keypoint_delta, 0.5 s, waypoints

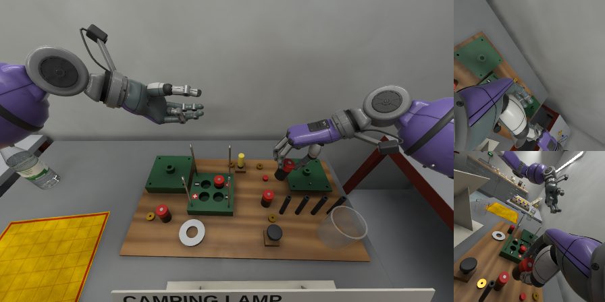R 160 361 291, -22 98 -4, -96 -21 17, 25, tips 15 25 124, 24 64 126, 6 65 125, -10 41 57. L -68 214 348, 100 5 6, 7 -89 -44, 51, tips 15 -14 125, 24 -80 126, 6 -80 126, -10 -40 66. Base. Head 0 47. Camera 1288, 0 73 68, 100 0 0

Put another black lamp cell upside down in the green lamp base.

R473409534388466491429451496t502519495i498490497m500492497r500500500 L497496518447394477511386490t500500500i500500500r500500500
